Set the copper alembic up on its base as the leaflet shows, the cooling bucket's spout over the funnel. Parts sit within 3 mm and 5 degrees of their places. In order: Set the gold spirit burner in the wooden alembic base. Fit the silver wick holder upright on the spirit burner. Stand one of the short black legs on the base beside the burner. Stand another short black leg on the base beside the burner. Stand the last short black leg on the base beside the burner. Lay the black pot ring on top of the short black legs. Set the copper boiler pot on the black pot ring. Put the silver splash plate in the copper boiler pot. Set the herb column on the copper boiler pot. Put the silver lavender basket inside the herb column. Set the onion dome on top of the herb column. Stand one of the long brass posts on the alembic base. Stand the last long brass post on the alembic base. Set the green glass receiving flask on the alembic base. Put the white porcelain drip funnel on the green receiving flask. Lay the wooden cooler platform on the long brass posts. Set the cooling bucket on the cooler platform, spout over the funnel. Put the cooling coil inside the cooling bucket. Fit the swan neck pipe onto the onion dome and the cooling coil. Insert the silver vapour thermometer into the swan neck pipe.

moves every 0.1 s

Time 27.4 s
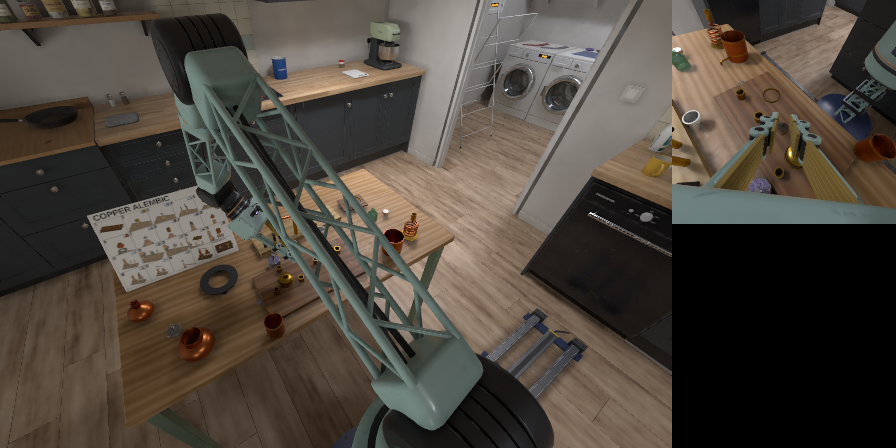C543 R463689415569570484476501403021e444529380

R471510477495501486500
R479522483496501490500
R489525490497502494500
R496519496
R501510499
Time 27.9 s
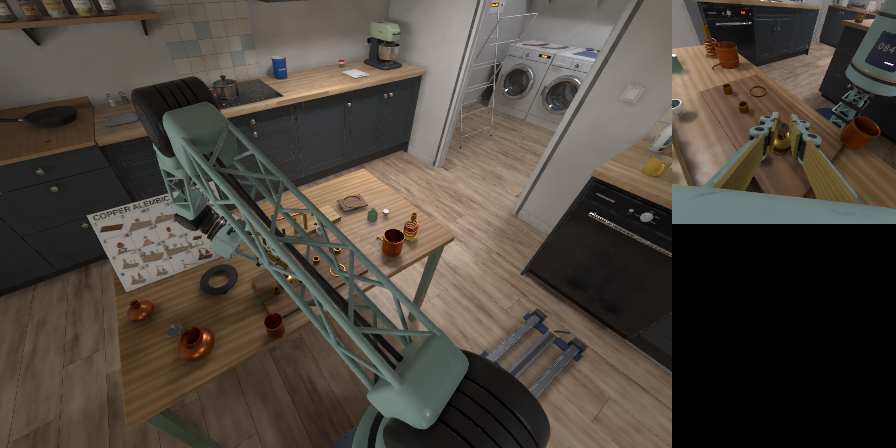C543 R453697408580556479475500403021e430551379

R501504499
hold
hold
hold
R500502501
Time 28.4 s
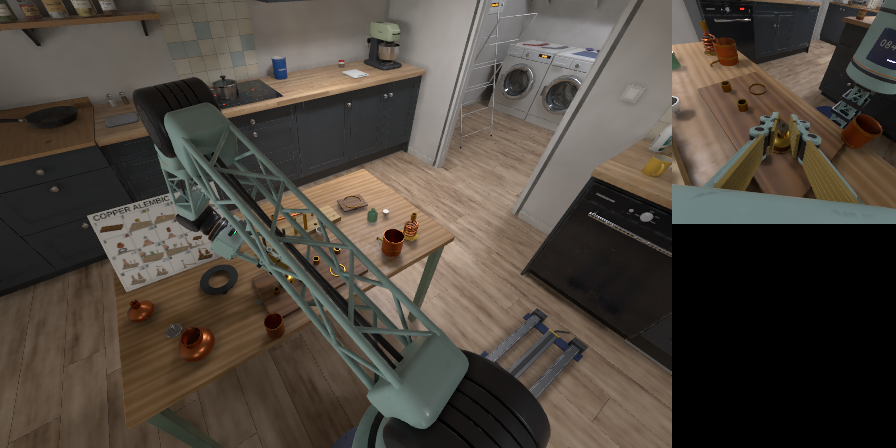C543 R453698407579557479474500403021e430550379

R500505501
R500507500
R500507500
R500508500
R500508500
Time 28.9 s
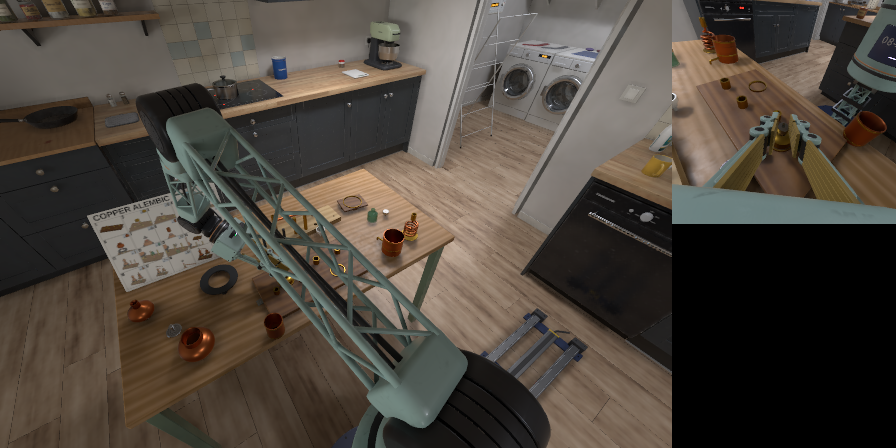C543 R453701408579557479474500403021e430554380

R500506499
R500503500501499501500
R500501500
hold
hold
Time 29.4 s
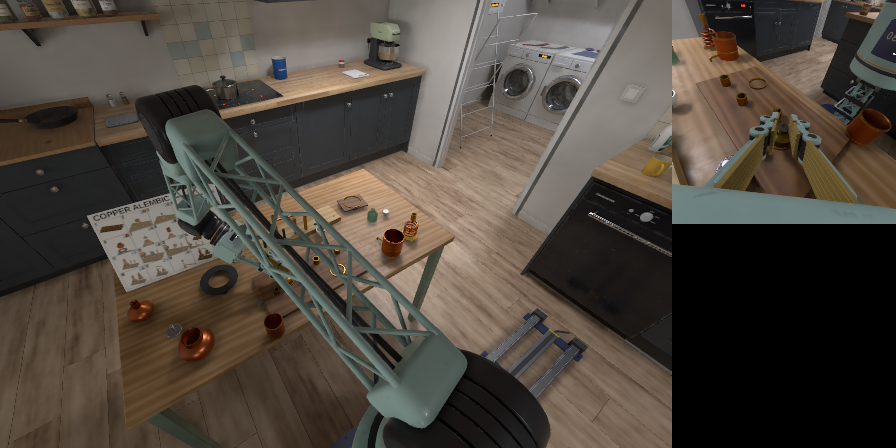C543 R453703408579558480475500403021e429554380

R500500500499501499510
R500500500500500500509
R500501500500500500500
hold
hold
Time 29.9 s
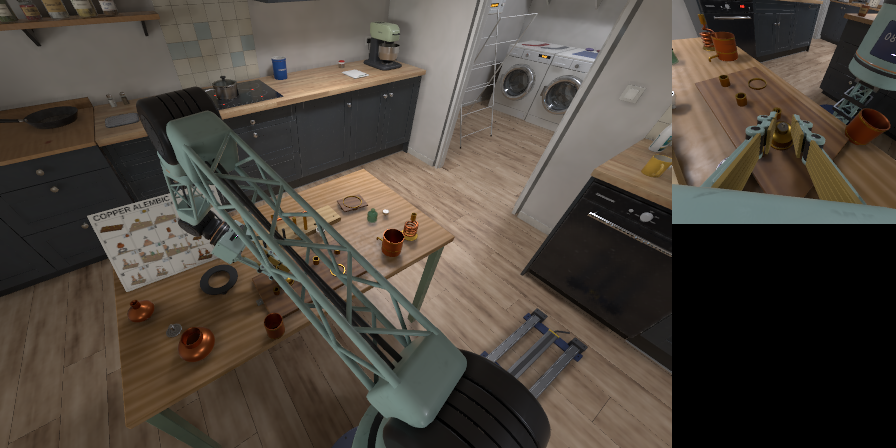C543 R453704407579557479475500403030e429555380

hold
hold
hold
R500492500
R500484501
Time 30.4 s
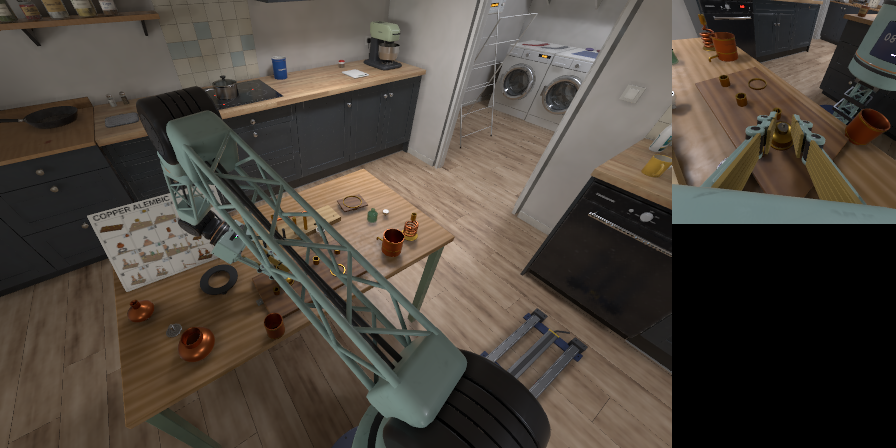C543 R453703407579557479475500403030e430554380

R500472502500500501500
R500466505501500502500
R499468515502500507500
R497475525503500512500
R497482534503500516500
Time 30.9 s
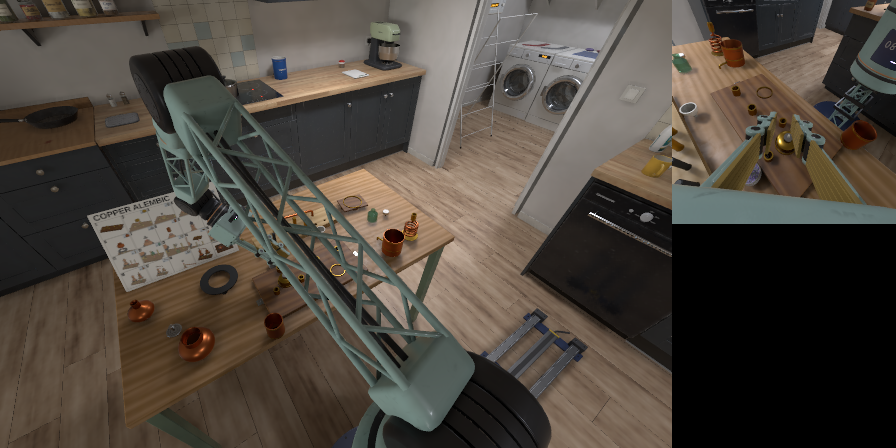C543 R453688414573566482475500403030e437536378

R496487536504500518500
R496489538504500519500
R495489538505499520500
R496488538505499520500
R496488537505499520500
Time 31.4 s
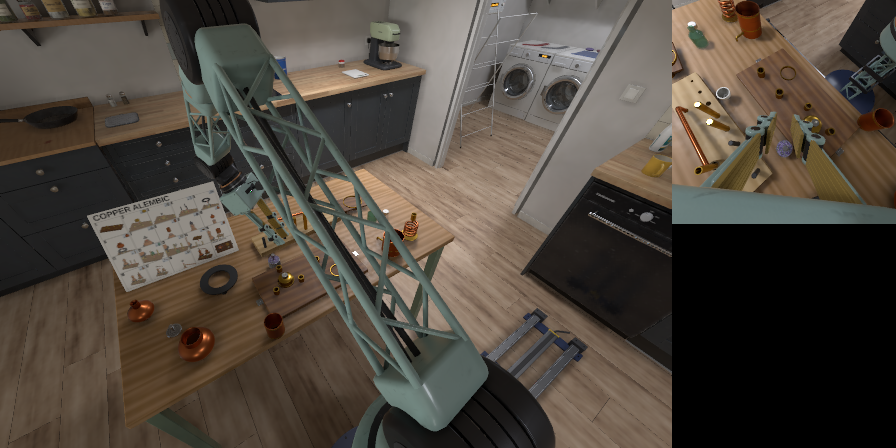C543 R451681434547587488476499403030e455518381

R495489537505499520500
R496488537505500520500
R496490538505500520500
R496495537505499520500
R496506534505499519500
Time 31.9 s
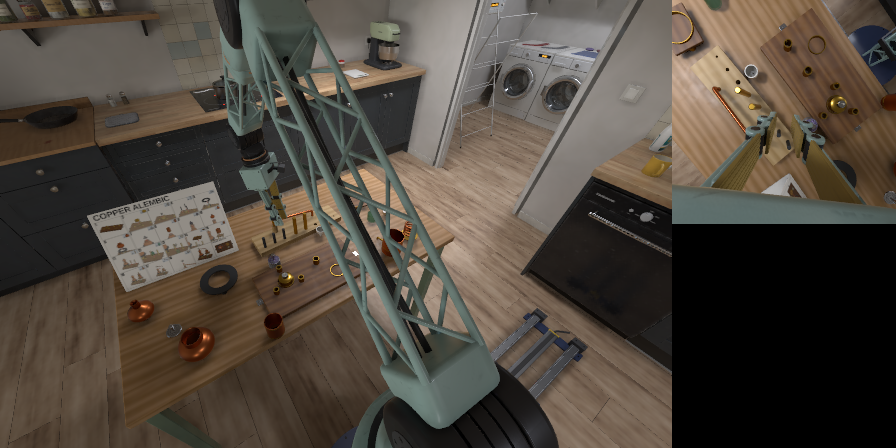C543 R449676454516599496477499403030e474507385

R497518528504500516500
R498529517503500510500
R499533507
R499526500
R499518499501500501500
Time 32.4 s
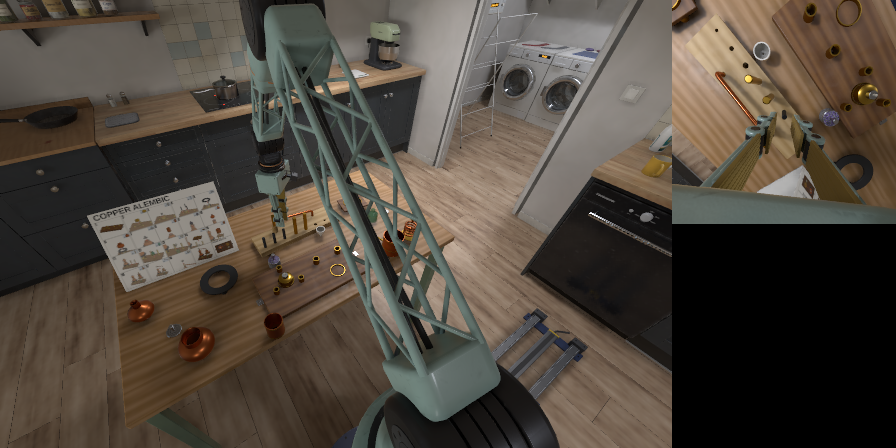C543 R448687462501600499478499403030e480514393

R500507498
R500503499
hold
hold
hold
R499504500
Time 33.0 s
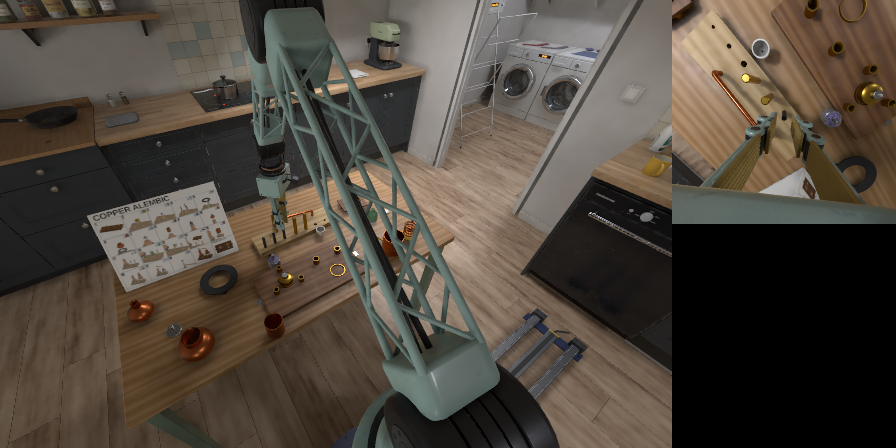C543 R448690462500600500478500403030e479515393

R499509500
R499517500
R500521500
R500520500
R500516499501500500477
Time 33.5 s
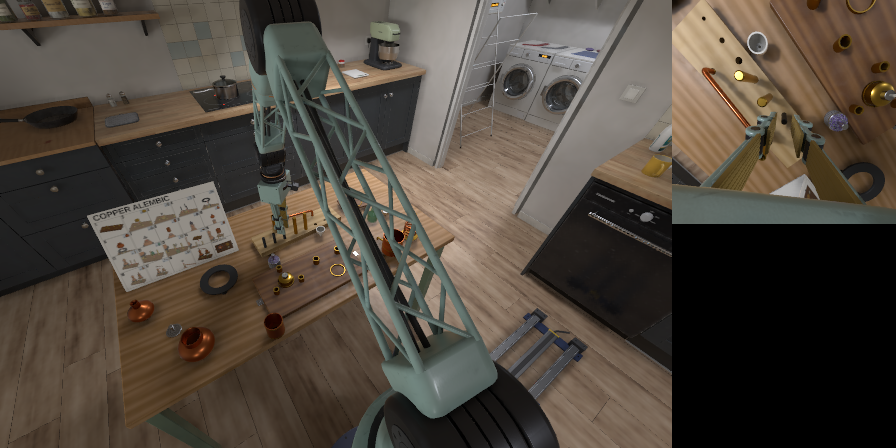C543 R448699462500600499478499403030e478521396

R500510500
R500506500
hold
hold
hold
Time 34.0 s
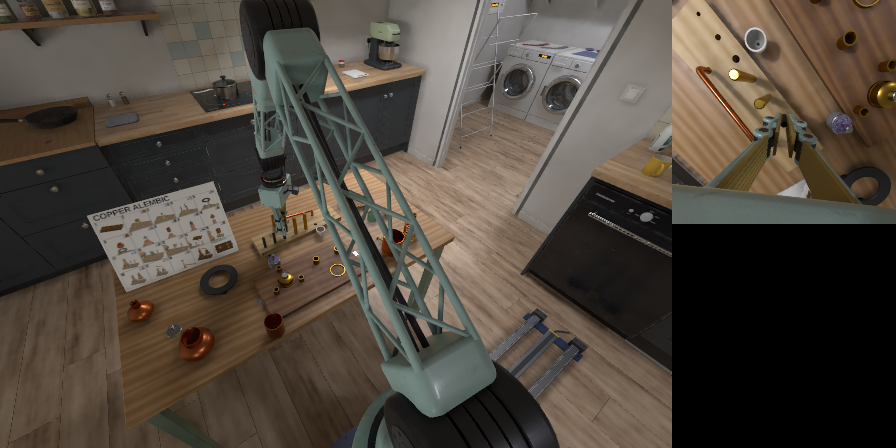C543 R448702462500600500478500403011e477523397

hold
R500501500
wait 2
R500494500
R500487500
R500479500
R500474500499500500500
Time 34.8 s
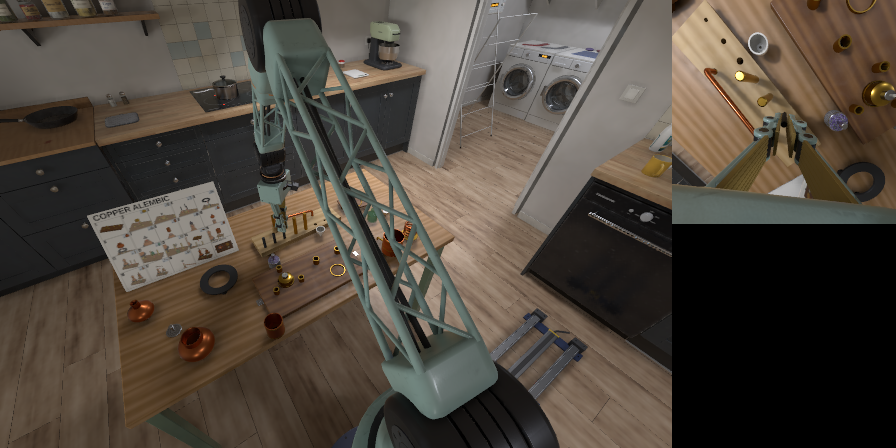C543 R448696462500600501478501403011e478519395

R501468498
R502463495
R507469484
R512479472499500499500
R516491460499500498500
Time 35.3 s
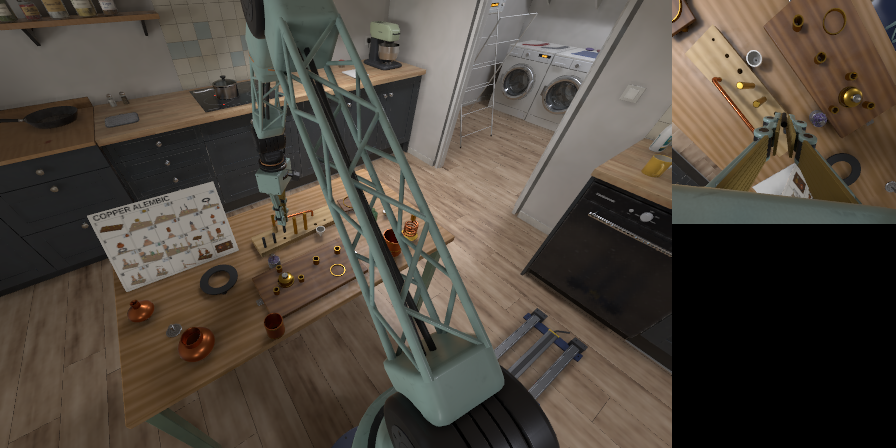C543 R451681453500600501478501403011e482505387

R520497452
R522501449499500497500
R522501449
R522501448497500497500
R522502448497500497500
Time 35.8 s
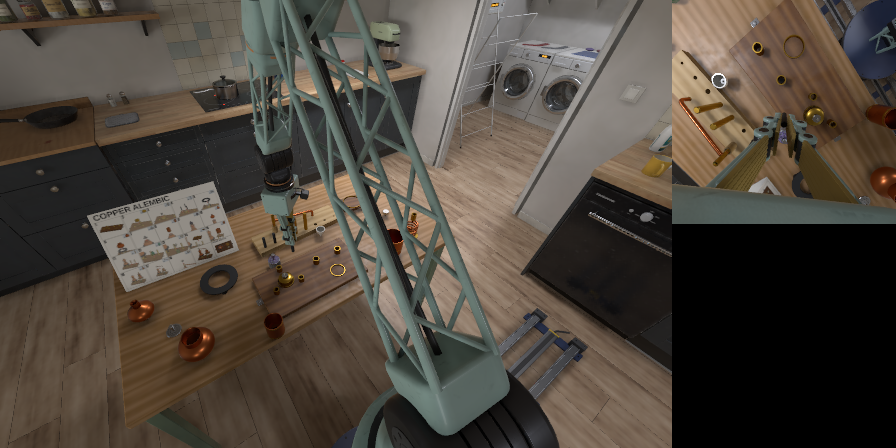C543 R461681428503600502478502403011e484492377

R521503452
R518507457498500498500
R513515468
R508523480498500498500
R505522491
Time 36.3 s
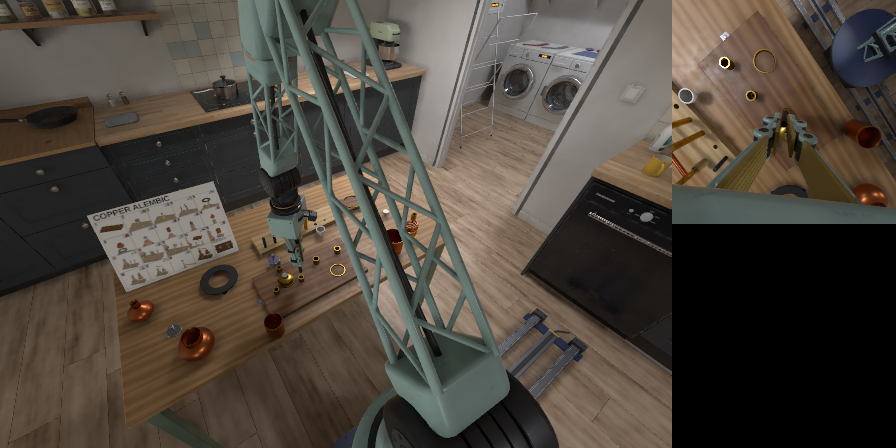C543 R470688408505600500478501402011e482490374

R502515497
R500506500
R500502500
hold
hold
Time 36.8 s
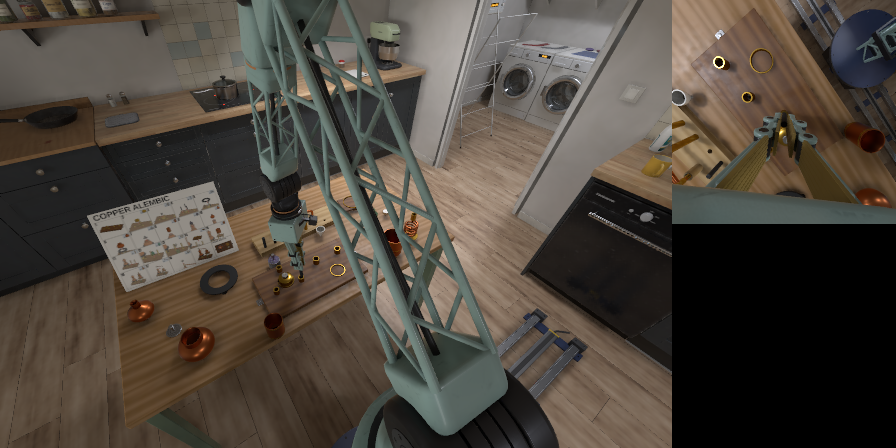C543 R470691408506600500478501402011e481494377

hold
R499500499500500503500
R499500500501500505500
R501503501
R501506500
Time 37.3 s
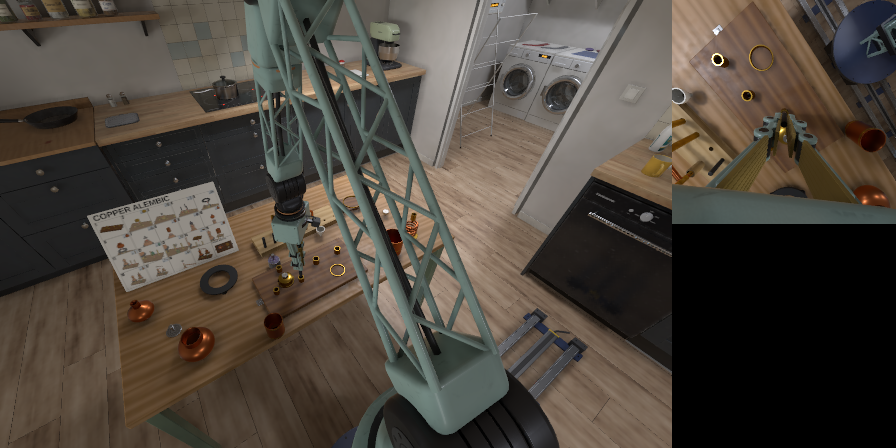C543 R470692408501600501478501403011e483493378

R500509500
R500510500
R499512500
R499512500
R500509500
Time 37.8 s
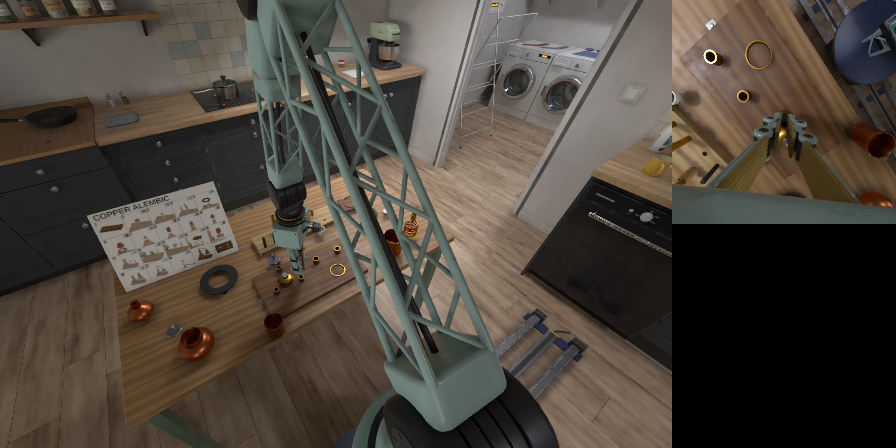C543 R470698408501600501478501402011e481498381

R500506500
hold
R500500500
hold
hold
R500500500500500500510
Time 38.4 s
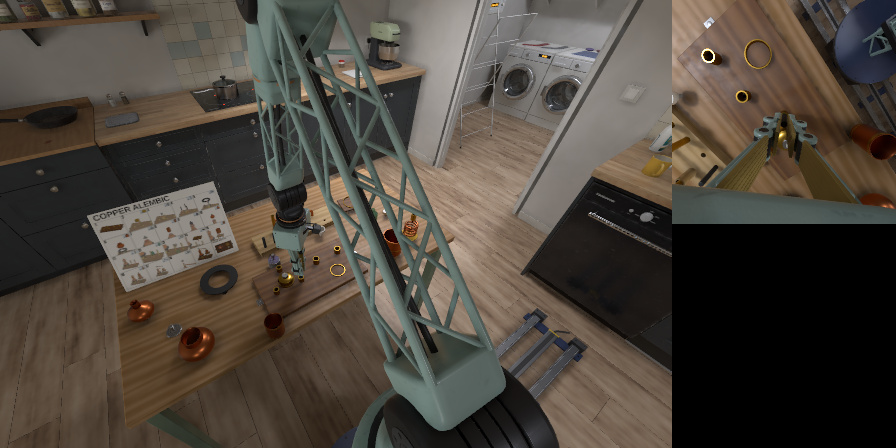C543 R470699408501600501478501402011e481499382

R500500500500500500509
hold
hold
hold
hold
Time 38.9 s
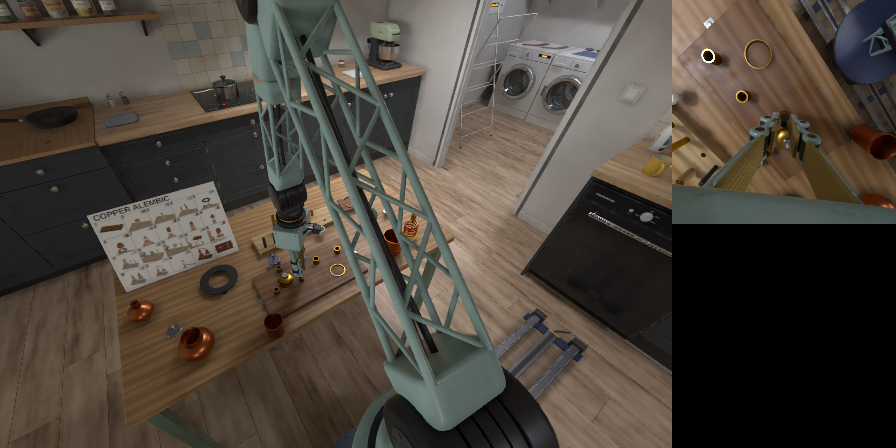C543 R470699407501600501478501402020e481499382

hold
hold
R500493500
R500485500
R500474500
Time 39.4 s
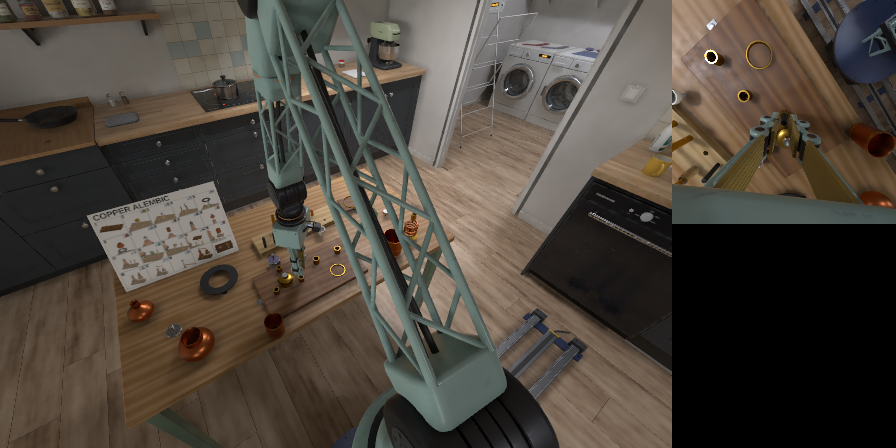C543 R470696408501600501478501403020e482497380

R499468502
R495467508
R489473516499500500508
R482487527
R477498534
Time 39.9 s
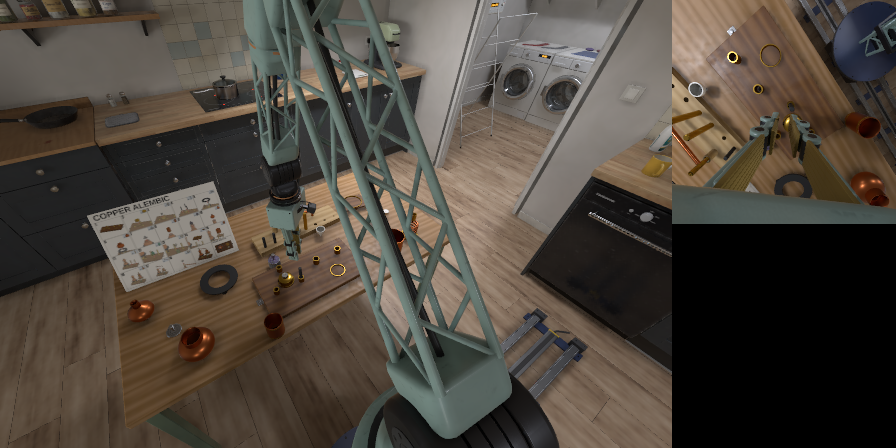C543 R465681414501600501478501403025e485488373

R473507540
R471510543
R471511544501500501500
R471511544
R471511543
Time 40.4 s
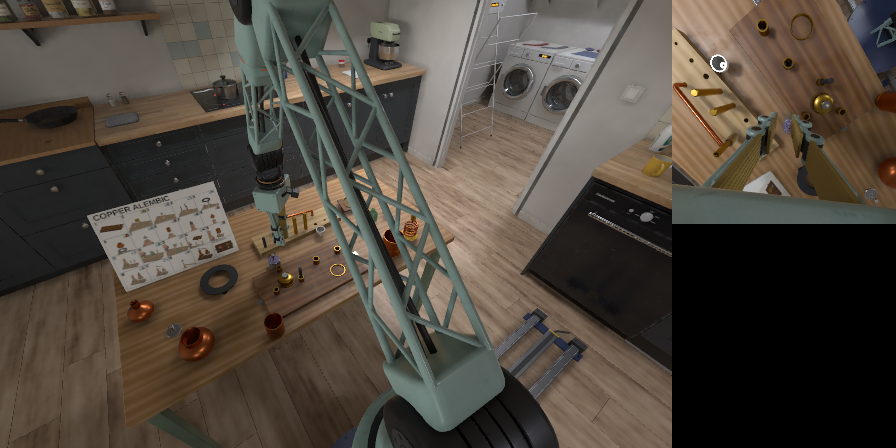C543 R452685434502600499478499403028e478501382

R472511542
R476510537502500502500
R482508529
R488505520
R492504512
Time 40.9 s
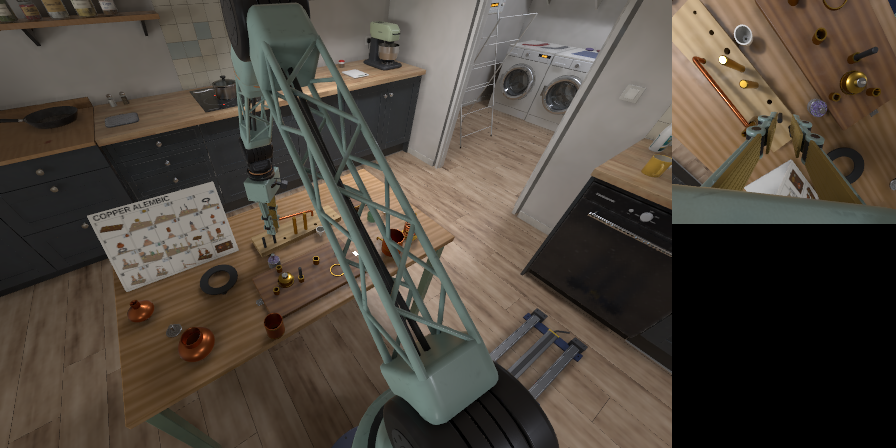C543 R440690454501600498478498402028e473514389

hold
R499501502
hold
hold
hold
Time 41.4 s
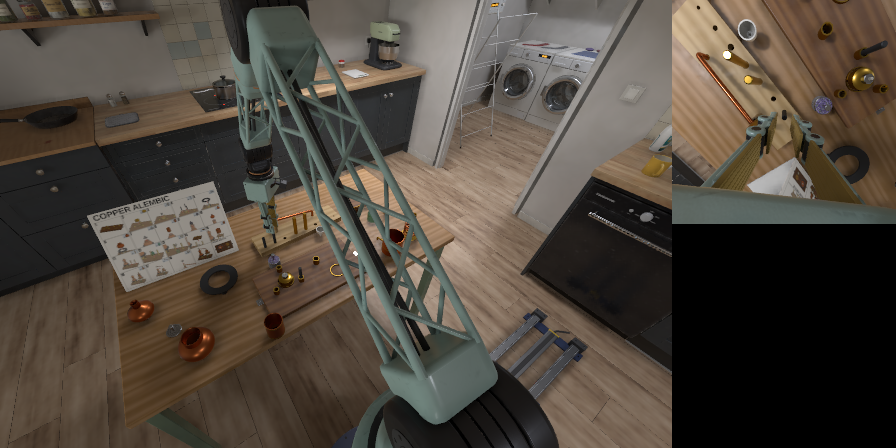C543 R438690456500600500478500402028e473514390

R500504500
R500509500
R499517501
R499521501
R500520501
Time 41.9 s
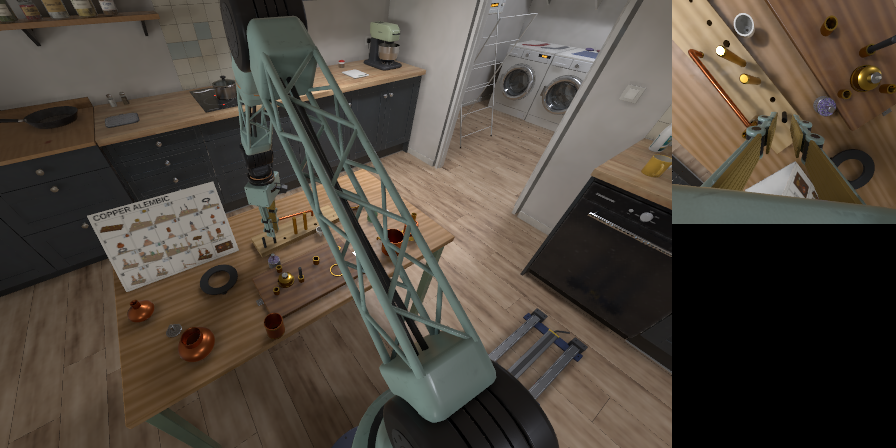C543 R438697456500600500478500402028e472519392

R500516500500500500479
R500511500
R500507500
hold
R500500500
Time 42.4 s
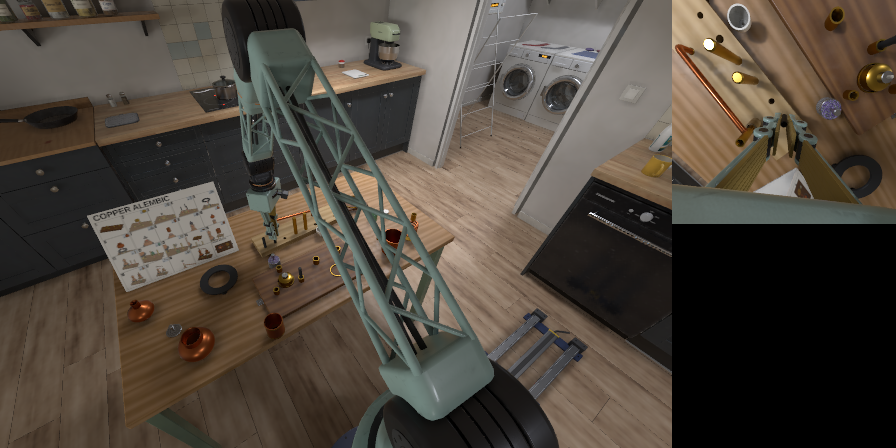C543 R438702456500600500478500402011e471523394

hold
hold
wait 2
R500493500
R500486500
R500479500
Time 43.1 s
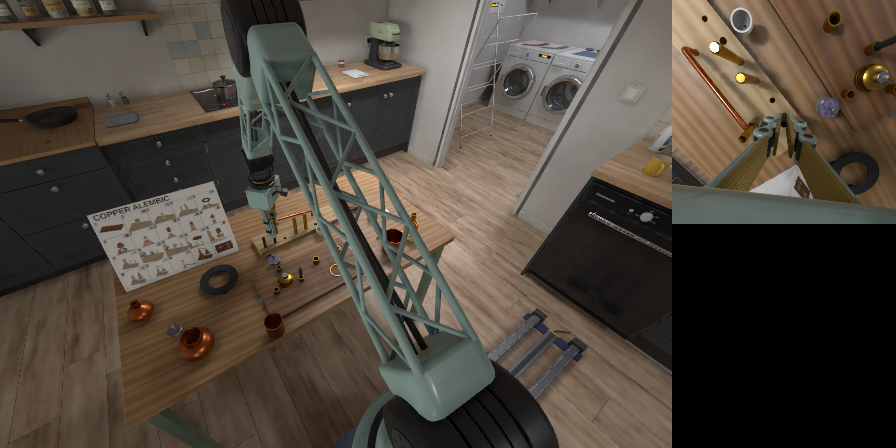C543 R438698456500600500478500402011e471520393

R500475499
R502470495
R503467488
R506475475499500498500
R510485463
